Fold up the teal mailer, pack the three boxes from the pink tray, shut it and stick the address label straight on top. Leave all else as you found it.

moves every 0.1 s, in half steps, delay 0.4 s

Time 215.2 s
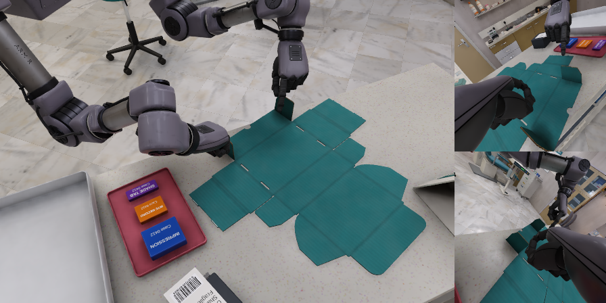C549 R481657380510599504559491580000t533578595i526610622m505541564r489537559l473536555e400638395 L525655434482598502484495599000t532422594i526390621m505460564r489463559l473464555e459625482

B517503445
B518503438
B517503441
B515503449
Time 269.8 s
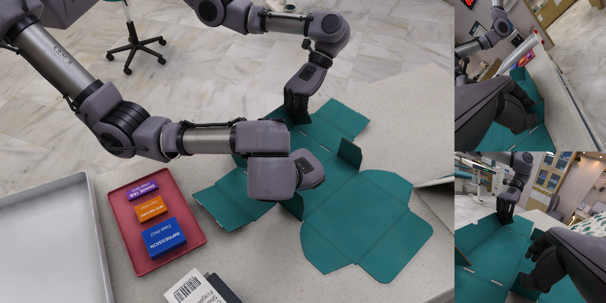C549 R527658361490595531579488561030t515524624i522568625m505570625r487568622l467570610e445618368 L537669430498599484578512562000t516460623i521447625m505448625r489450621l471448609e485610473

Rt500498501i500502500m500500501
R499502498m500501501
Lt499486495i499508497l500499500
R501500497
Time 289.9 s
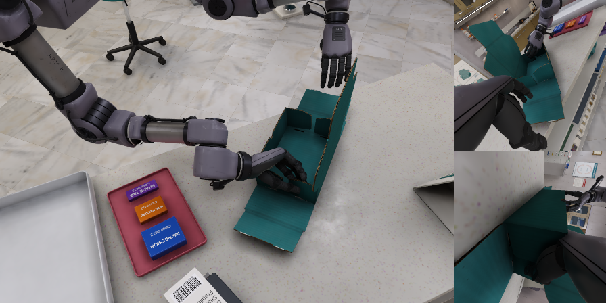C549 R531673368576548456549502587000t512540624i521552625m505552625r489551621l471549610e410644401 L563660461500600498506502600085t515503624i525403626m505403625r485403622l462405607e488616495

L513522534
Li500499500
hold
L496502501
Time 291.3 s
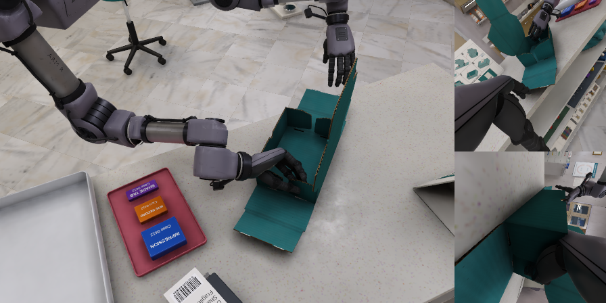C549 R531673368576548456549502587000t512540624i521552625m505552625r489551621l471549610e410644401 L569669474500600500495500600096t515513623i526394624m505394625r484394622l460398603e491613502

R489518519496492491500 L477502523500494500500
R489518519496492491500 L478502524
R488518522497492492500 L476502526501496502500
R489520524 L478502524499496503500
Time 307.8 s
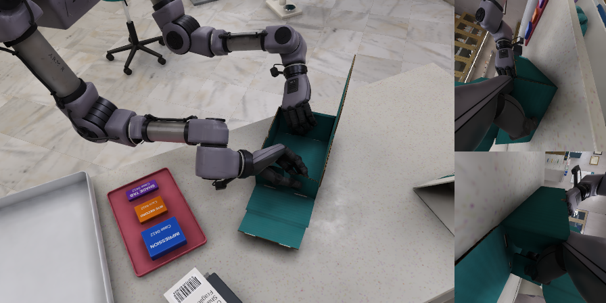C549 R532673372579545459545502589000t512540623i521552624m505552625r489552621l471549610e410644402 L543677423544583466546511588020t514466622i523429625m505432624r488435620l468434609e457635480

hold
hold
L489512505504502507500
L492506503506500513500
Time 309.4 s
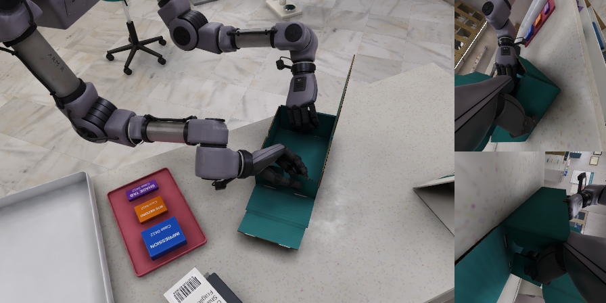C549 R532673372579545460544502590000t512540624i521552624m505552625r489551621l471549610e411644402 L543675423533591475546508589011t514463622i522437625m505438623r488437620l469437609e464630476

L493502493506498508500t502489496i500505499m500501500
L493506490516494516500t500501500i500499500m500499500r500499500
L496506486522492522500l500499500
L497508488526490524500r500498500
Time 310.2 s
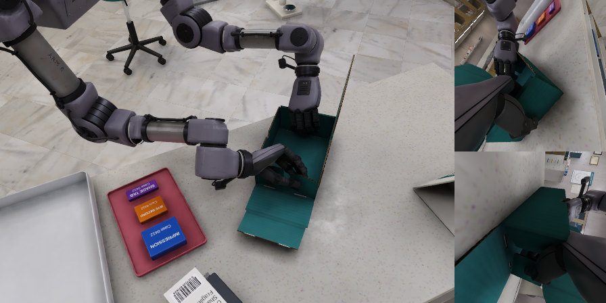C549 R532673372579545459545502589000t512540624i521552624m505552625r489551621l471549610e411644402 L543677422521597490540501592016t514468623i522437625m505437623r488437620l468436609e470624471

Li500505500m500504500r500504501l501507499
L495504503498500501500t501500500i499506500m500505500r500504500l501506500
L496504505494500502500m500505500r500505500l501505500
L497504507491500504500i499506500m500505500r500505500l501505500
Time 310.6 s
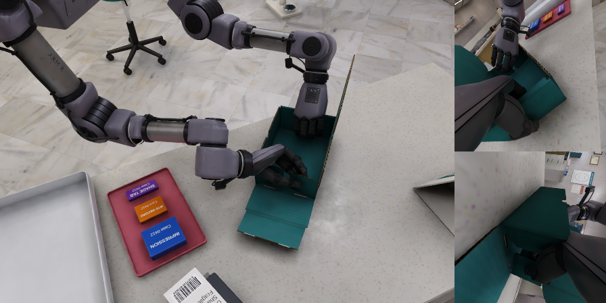C549 R532673371579545459545502589000t512540624i521552624m505552625r489551621l471549610e410644402 L543678421509600503536494593020t514472624i522437626m505437625r488437621l469439609e476616468

L498502508487500506500i499506500m500505500r500505500
L498502508484500506500i500502499m500505500r500505500
L501502509484500506500t500498500i500504499m500501500r501506500
L501502509486502504500t501485497i499509497m500503498r500503499
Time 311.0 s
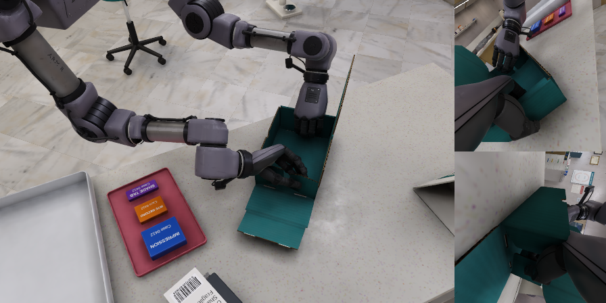C549 R532673371579545459545502589000t512540624i521552624m505552625r489551621l471549610e411644402 L543678421507600499536498593015t515473624i521443626m505442625r488442622l470446609e476617469

L502502511486502504500t503473491i499515494m500505496r500504498l500502499
L501502509486500507500t504467486i498519491m500508495r500506497l500503499
L501500504489500505500i499515493m500506497r500504498
Lt504471488i499517493m500507498
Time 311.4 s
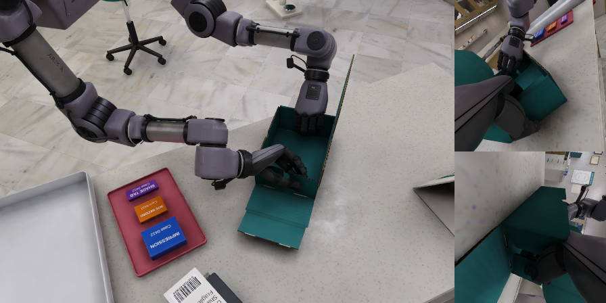C549 R532673371579546459545502589000t512540624i521552624m505552625r489552621l471549610e411644402 L542678421503599489537509593012t515472624i521445626m505445626r489446623l471447610e478617473

L498498501t504472488l500503499
L498500501498498501500i499517492
Rt507528487r500496498 L498500501
hold
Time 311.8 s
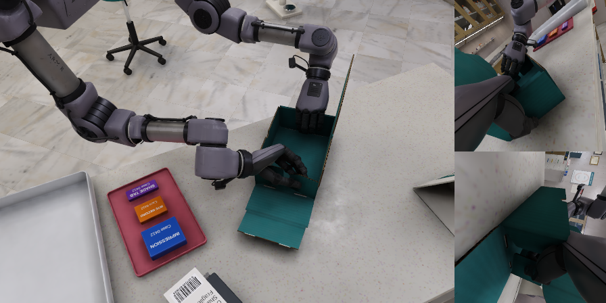C549 R532673372579545459545502589000t512540624i521552624m505552625r489552621l471549610e411644402 L543678422500598482537517591004t515467623i521448625m505447624r489447621l471446609e480617475

hold
L495502503496500486500
L492504503489500473500
L489508505486500468500
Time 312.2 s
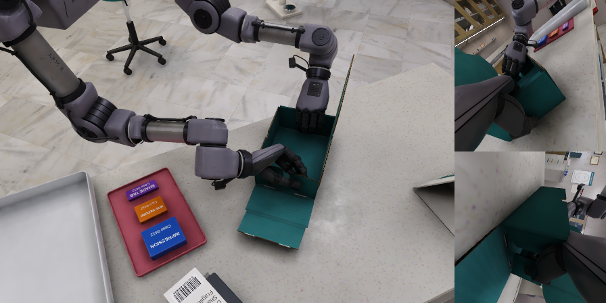C549 R532673371579545459545502589000t513540624i521552624m505552625r489551621l471549610e411644402 L543678422500598481537517591004t514467623i521449625m505448624r489447621l471446609e480617476

L491506504487500466500
L491508504488500467500
L489510505488500467500
L490512507487500466500
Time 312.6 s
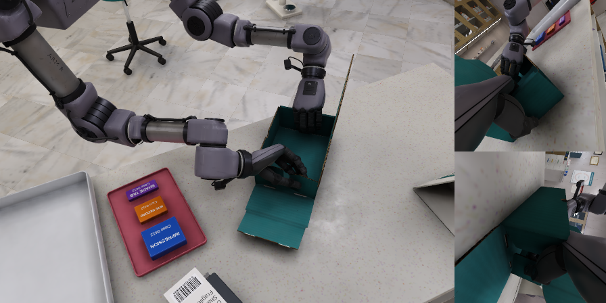C549 R532673372579545459545502589000t513540624i521552624m505552625r489551621l471549610e410644402 L543678422512596477539517590004t515467623i521449625m505448625r489447621l471446609e475622477

L490514507488500467500t502478493i499512495m500505497r500502499l500502499
L492516506493500478500t501492498i500504499m500502499r500501500l500501500
L493518504t499500500i500499500m500499500r500499500l500499500
L494522506
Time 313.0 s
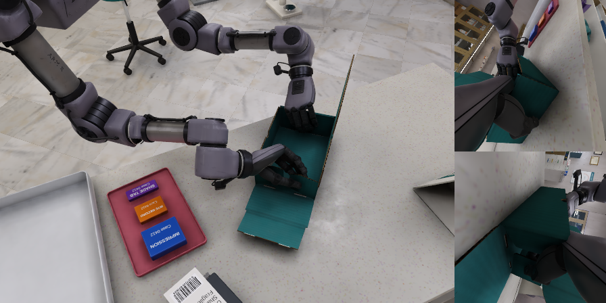C549 R532673372579545459545502590000t513540624i521552624m505552625r489551621l471549610e410644402 L542678422537587467544515589004t515467623i521449625m505448625r489448621l471447609e460633480

L493524504t499499499i500499500m500498500r500498500l500498500
L492526506t499499499i500498500m500498500r500498500
L493528507t499501499i500496500m500496500r500496500l499496500
L493528507t499504500i501487501m500491501r499491500l499495500
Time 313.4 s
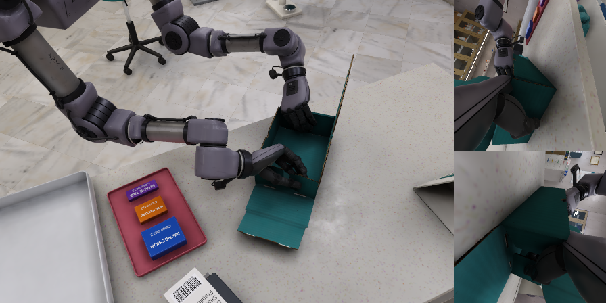C549 R532673372579545459545502589000t513540624i521552624m505552625r489551621l471549610e410644402 L542678422544583466544513589008t515470624i521448625m505448625r489447621l471446609e457635480

Lt500504500i501485500m500491500r499491500l499494500
L491528508i502484501l499493500
Lt500499500i501488500m500497500
Lt500497501i501492501r500499501
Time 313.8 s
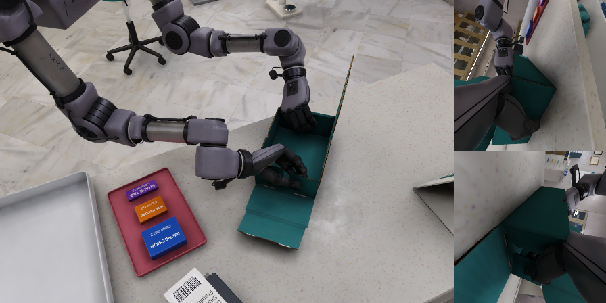C549 R532673372579545459545502589000t513540624i521552624m505552625r489551621l471549610e410644402 L543678422544583465544514589013t515472624i521447624m505443625r488442621l470442609e457635480

L491526508i500496501
Li500497500m500501500l500501500
L491524508501504497500t500496500i500503500m500504500r500504500l501504500
L491520508503506498500t500494500r501506500
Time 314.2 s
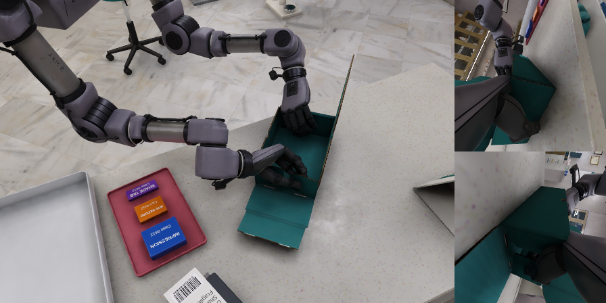C549 R532673372579545459545502589000t513540624i521552624m505552625r489551621l471549610e410644402 L542678422544583465544514589026t515474624i523430625m505436625r488436621l468436609e457635480

L494516509506506498500t500499500m500504501r501506500l501504500
L494514509506506498500i500504500m500505500r501506500l501505500
L494512509506508501500m500505500r501506500
L494510509508508502500i500505500m500506500r501506500l501505500
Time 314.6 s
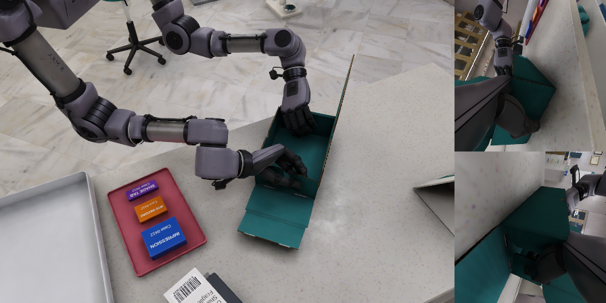C549 R532673372579545459545502589000t513540624i521552624m505552625r489551621l471549610e410644402 L542678422544583466545512588023t515471625i523429625m505439625r488439622l469439609e458634479

L494508509508506502500i499506500m500505500l501505500
Rt505528487i499482492m500493497 L496506508508506502500m500505500
L496506508507504503500i499507499
Li499508499m500501499
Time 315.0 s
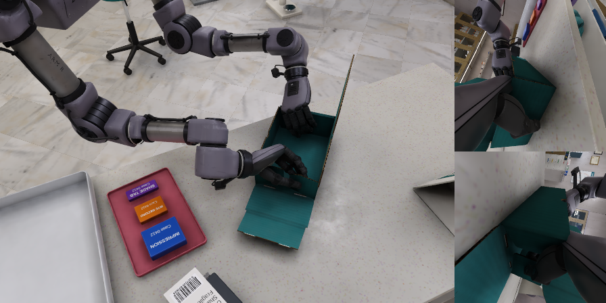C549 R532673371579545459545502589000t513540624i521552624m505552625r489551621l471549610e410644402 L542678422542585468549509587020t515472625i523429626m505445626r489447622l470444609e459633478

hold
Li500505500m500501499
Rt504523490i499485493m500494497r500497499 Li500505500
Rt502509497i500494498m500498499r500499500 Li499506500
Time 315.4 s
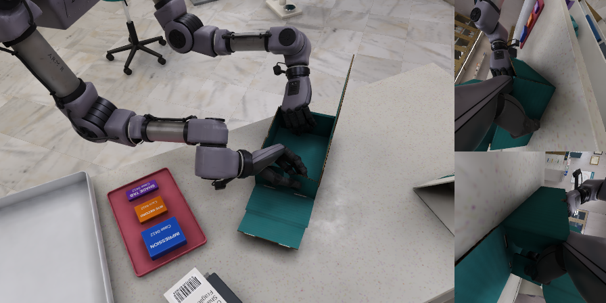C549 R532673372579545459545502589000t512540624i521552625m505552625r489551621l471549610e410644402 L542678422541586470551506586015t515471625i522435626m505448626r489449622l471448609e460632478

R493516504t500499500i500501500m500501500r500501500 Li499507500
Rl500501500 Li499508499
Ri500501500m500501500r500501500l500502500 Lt500496500i499508499r500501500
Rt500500499i500501500m500501500r500501500 Lt501485496i499508496m500504498r500504500l501503500
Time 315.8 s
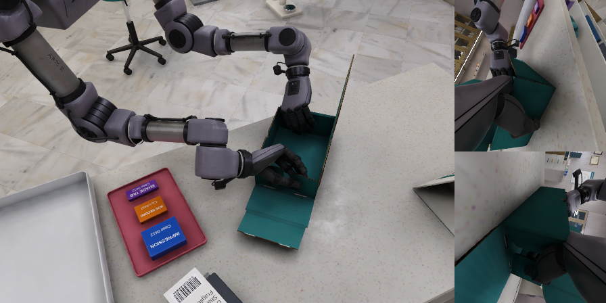C549 R532673372579545459545502589000t512539624i521552625m505552625r489552622l471549610e410644402 L542678422540586469551507586013t515471625i522440626m505448626r489449622l471448609e460632477

Rt500498500i500503500m500503500r500503500l499503500 Lt503474491i499512494m500507496
Rt501494500i501508500m500507500r499508500l499506500 Lt504467485i499515492m500510495r500506497
R493516504t502490500i501510500m500510500r499511500l497516501 Lt504469486r500506497
Rt503487500i501510500m500511500r499511500l497517500 Lt504469486i499515493m500510495r501507496l500503499
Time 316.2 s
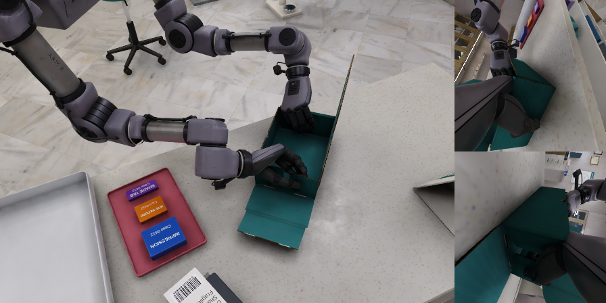C549 R532673372579545459545502589002t512537624i521554625m505553625r489553621l471550610e410644402 L542678422540586469551507586009t515470625i521445626m505448626r489449622l471448609e460632477

Rt503488500l498510499 Ll500503499
Rr500504500
Rt502496500
hold
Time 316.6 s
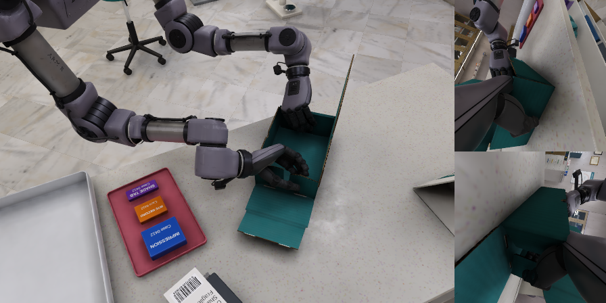C549 R531673372579546459544502590022t514527624i522564625m505564625r488564621l468565610e410644402 L542678423541586470551506586004t515466624i521447625m505449625r489450622l471450609e460632477

R493514504498498494500t500501501
R488504501506492501500t499502501
R483492497511484509500t499503501
R481480493516484516500t499504500
R483472497517488522500t499504500
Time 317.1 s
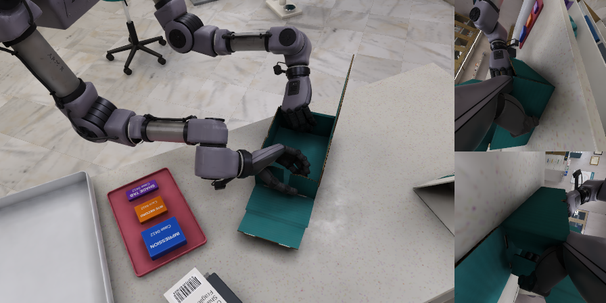C549 R531673372579546459545502590033t517520624i522567625m505567625r487568621l468568609e410644402 L542678423541586470551506586004t515466624i521447625m505449625r489450622l471451609e461632477

R484472501518492527500t499504500
R485472503517494529500
R485472503517496529500
R487470502516496531500
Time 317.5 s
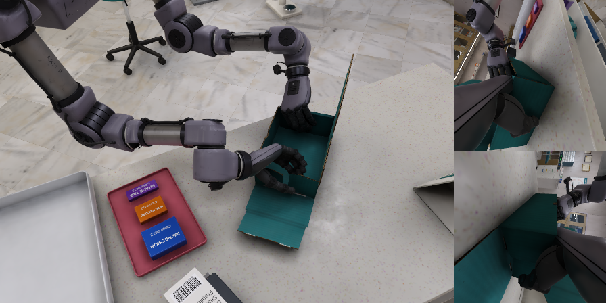C549 R529671372578555469537499593030t516522625i522567625m505567625r487568621l468568609e411644397 L542678423541586470551506586004t515466624i521447625m505449625r489451622l472451609e461632477

R490472499517498532500
R493470500517502532500 Li499514494m500510494l499502499
R493472500517502532500
R493472500518502531500
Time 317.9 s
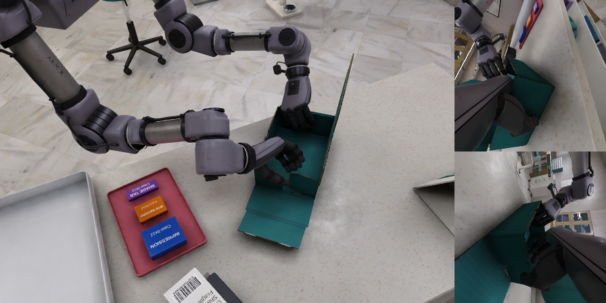C549 R524665373564575482534494594026t515526625i522567625m505567625r487568621l468568609e417641390 L542678423541586470551506586004t515466624i521447625m505449625r489451622l472451609e461632477

R496472498517502529500 Ll499501500
R495472496516504531500t500499500i500501500m500501500r500501500l500501500
R487484473512508526500t500496500i500505500m500504500r500504500l499505500 L501506504
R478496442509512521500t500492500i501508500m500508500r499508500l498508500 L504506507
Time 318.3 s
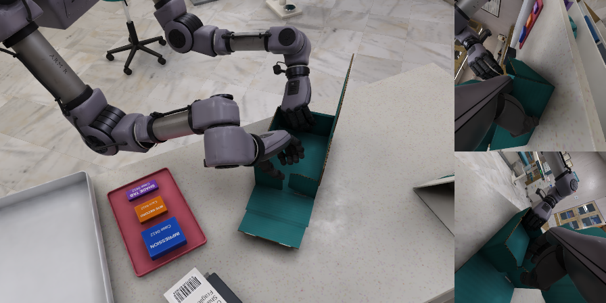C549 R522659373544589492536490593026t515526625i522567625m505567625r487568621l468568609e426637385 L542678423541586470551506586004t515466624i521447625m505449625r489451622l472451609e461632477

R472502425505516518500t500490500i501510500m500510500r499510500l498509500 L511506509l499502499
R473502424502518518500t500489500i501510500m500511500r499510500l498509500 L518506517l499502499
R475502426504516517500t500489500i501510500m500511500r499510500l498510500 L523506521l499501500
R476502427505516518500t500489500i501511500m500510500r499511500l499507501 L519506518l499500500
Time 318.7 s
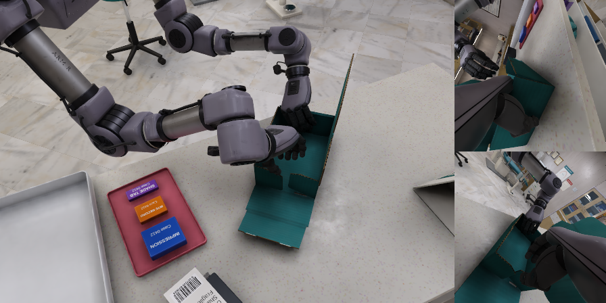C549 R519655369525597500542489590031t515524625i523570625m505570625r487570621l467571609e430633377 L542678423540586470551506586004t515466624i521447625m505449625r489451622l471451609e461632478

R475500426505518518500t500489500i501511500m500510500r499511500l498510499 L514506514l499501500
R476502427504518517500t500489500i501511500m500511500r499511500l498509497 L511506509l499501500
R480512437501514512500t500489500i501510500m500511500r499510500l498509496 L507506507i499513494l499501500
R487524448499512506500t500489499i501507501m500511500r499509500l498507497 Ll499502499
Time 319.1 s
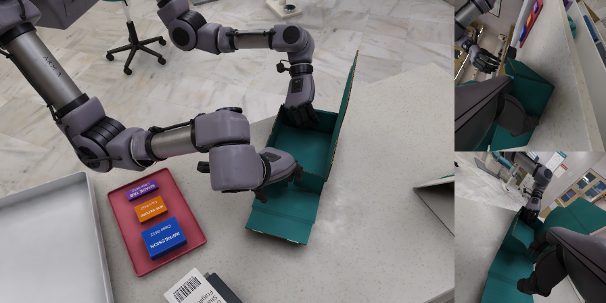C549 R514655355514599501553492584055t515512625i524581625m505582625r486582622l465582609e428630367 L545678426540586470551506586004t515466624i521447625m505449625r489451622l472451609e464631479

R492532455498512501500t501490498i501508499m500510500r499507500 Ll499502499
R493532457498512501500i501506498r499506500l499507497 Lt503470487r501507496l499501500
R492534455497512502500r500505500l499505497 Ll499500500
R492532455497512502500l499504498 Ll499501500
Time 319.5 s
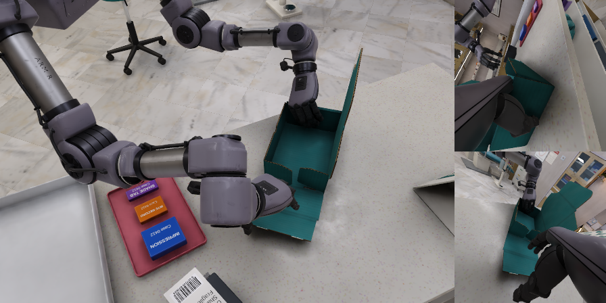C549 R508657338502600502564497576087t514496625i525598626m505598626r485598622l462593608e426625356 L547678427540586470551506586004t515466624i521447625m505449625r489451622l472451609e466630481

R494530458498510501500 Ll499501499
R494528458498510501500 Ll499501500
R496520472497508499500 Ll499501500
Ll498501500
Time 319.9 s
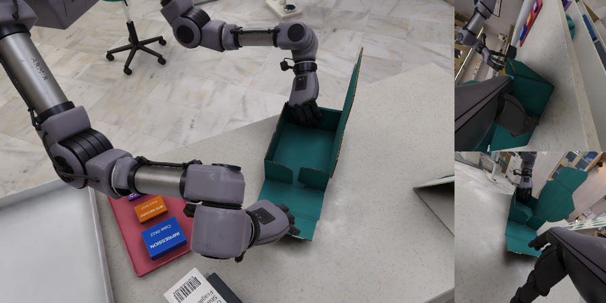C549 R506664328501600501571499570096t515488623i525601626m505606626r484606622l461599605e425623353 L548678427540586470551506586004t515466624i521447625m505449625r489451622l472451609e466630481

Lm500511495l499502499
R501500502 Ll499501499
R501502502 Ll498501500
R507520503500498500500 Lm500511494l498500500
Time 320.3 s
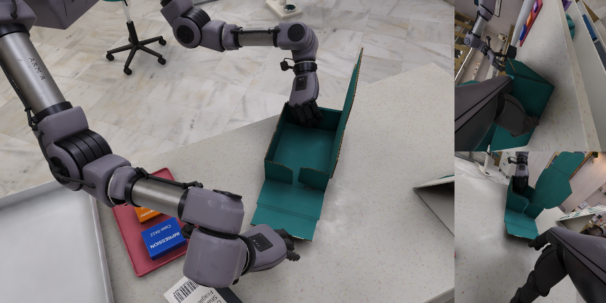C549 R505669321500600500575500566096t515488623i525601626m505606626r484606622l460602603e425621351 L548678427540586470551506586004t515466624i521447625m505449625r489451622l472451609e466630481

R512542504 Li499513495l498500500
R514548507500498500500 Ll498501500
R514542510
R514528517500498500500
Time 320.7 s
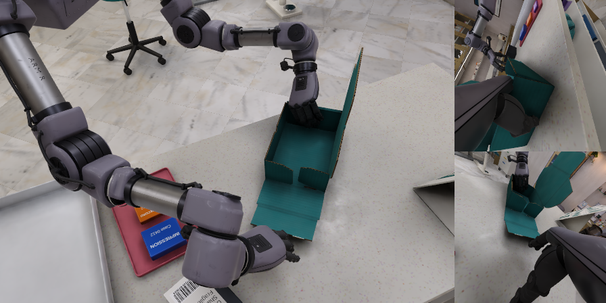C549 R505671321500600500575500566096t515488623i525601626m505606626r484606622l460602603e425621352 L548678427540586470551506586004t515466624i521447625m505449625r489451622l471451609e466630481

R511512524
R507498522502500496500
R503492515506500494500
R500488507507500493500
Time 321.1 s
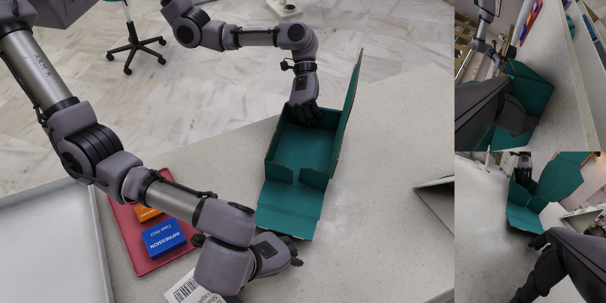C549 R508679323500600500574500567096t515488623i525601626m505606626r484606622l460602603e430621354 L548678427540586470551506586003t515466624i521447625m505449625r489451622l471451609e466630481

R501486509509500492500
R502484513509500489500
R504480517511502488500
R504478517511502488500
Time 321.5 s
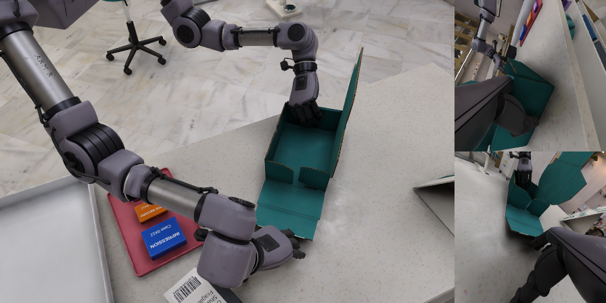C549 R510678327503600503574496567096t515488623i525601626m505606626r484606622l460602603e429622356 L548678427540586470551506586003t515466624i521447625m505449625r489451622l472451609e466630481

R505478518511502488500t500501500i500504499m500500499r500499500l500499500
R507476524511500488500
R510474529511498488500i500502499m500499499r500498500l500499500
R514472532511498488500l500498501
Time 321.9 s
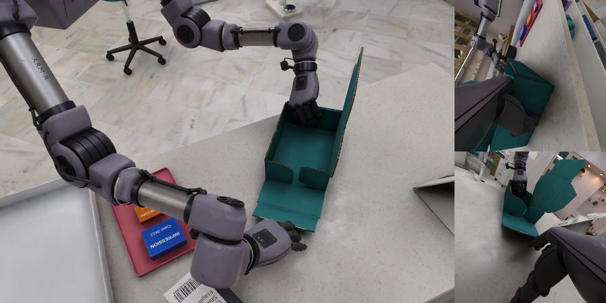C549 R511674330512599511574484566096t515488623i525601626m505606626r484606622l460602603e424624354 L548678427540586470551506586003t515466624i521447625m505449625r489451622l472451609e466630481

R515472533511498488500t500503501i500498500m500497500r500497500l501497502
R517474537511494488500
R519476540511490491500t499505501i500503499m500498500r500499500l500499501 Li499511495m500511493
R522476543509488492500i500501499m500498500r500497500
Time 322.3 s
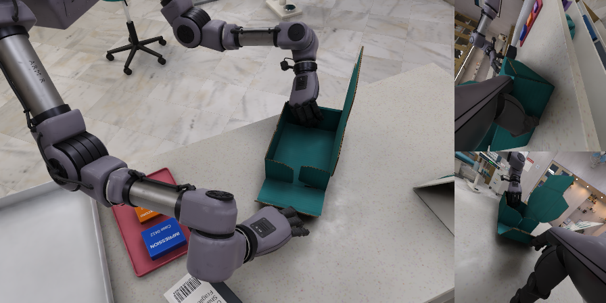C549 R513668336521596518572472564096t515489623i525601626m505604625r484604622l461600604e421626354 L548678427540586470551506586004t515466624i521447625m505449625r489451621l472451609e466630481

R523478545509488492500t500506501i501505498r500495500l500498501
R525482548507484493500t500516502i500499500m500495500l501497502
R525486548505482497500t501521502i500497500m500494500r500496500l501496502
R525488548503482498500t501526500i500493500m500492500r500497500
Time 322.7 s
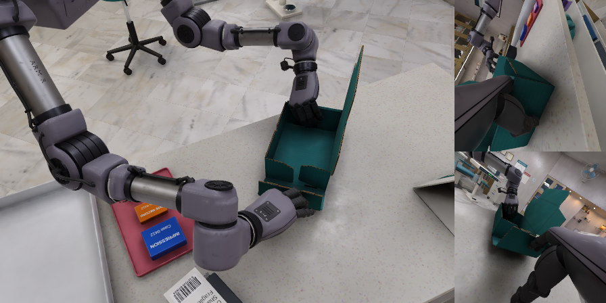C549 R517662345527593526565463566089t515494624i525596627m505600625r484602622l461599605e422626355 L548678427540586470551506586004t515467624i521447625m505449625r489451621l472451609e466630481

R524490547503482498500t501521498i500494500m500493500r500496500l500498501
R521494546502482499500t501516497i500495499m500493500r500496500l501497501
R521498546500482500500t499485499i500504496m500494500r501490500l502492502
R520502544500484500500t499477500i501506494m500500501r500495500l501496501
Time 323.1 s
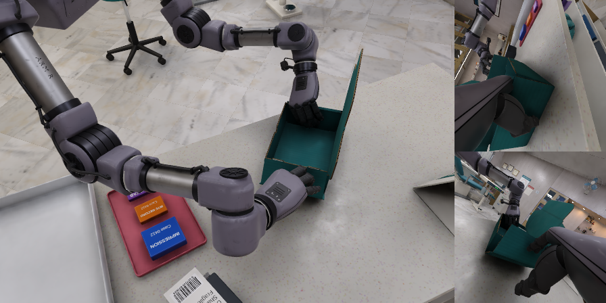C549 R523658355526590534555457571059t516516626i524586629m505593625r485596622l462594607e429625359 L548678427541587470551506586004t515467624i521447625m505449625r489451621l472451609e466630481

R520504544500484500500t499484500i501508494m500497500r501494500l501496501
R516506538498486501500t500494500i501505496m500499500r500499500l500499500
R512508533495488503500t500501500i500499500r500499500l500498500
R510508529495490503500i500496503r500497500l501498500
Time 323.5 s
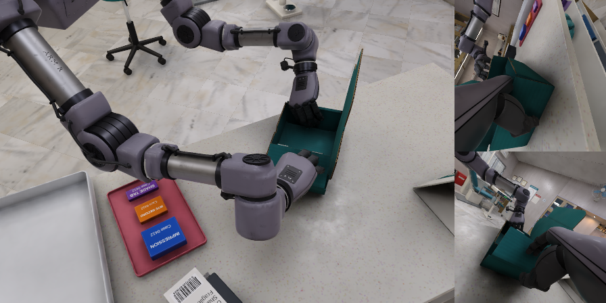C549 R527658365523590538545456577057t515514625i524584626m505586625r486588622l464587609e438622364 L548678427541587471551505586004t515466624i521447625m505449625r489451621l472451609e466630481

R509510528495492503500t500508500i499492503m500498500r500496500l501497500
R506508520492494503500t501517498i499489501m500497500
R504506514489498505500t501522497i499488500m500494500r500497500l501497500
R500506507487500506500t501520496i499488499m500491499
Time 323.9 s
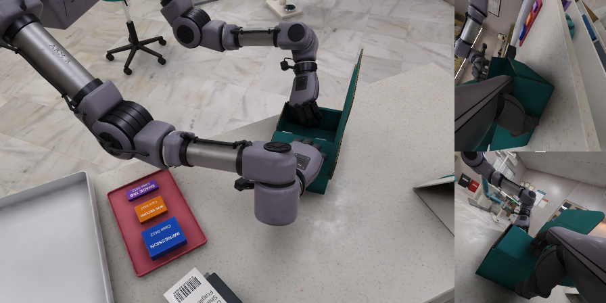C549 R530659372518591538539458582061t515509625i524586624m505584625r486586622l464585609e444619369 L548678427541587471551505586004t515467624i521447625m505449625r489451621l472451609e466630481

R499508506486500507500t499491501i500500501m500498500r500497500l501497500
R500514507486498504500
R502520511491496504500t499488502i500503501m500499501r500495500l501496500
R503522512492496503500t500496501i500502500m500499501r500498500l500498500
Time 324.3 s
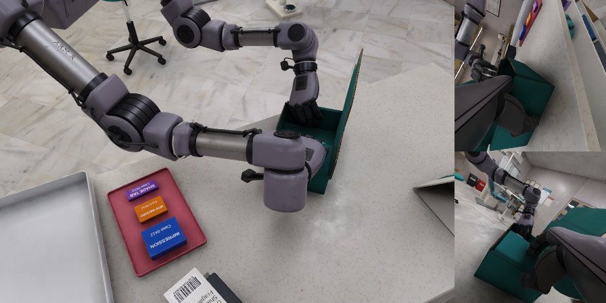C549 R531660375515593534537463585036t516528623i523577625m505580625r486582622l465582609e446618371 L548678427541587470551505586004t515466624i521447625m505449625r489451621l471451609e466630481

R505522511492496503500t500501500i500498499
R503520508491498504500t500502500i500497499r500497500l501497500
R502518503489498505500t500507499i500495499m500498499r501493500l501494500 Lt502470487i499510496l500502499
R498518501489500505500t500507499i500496500
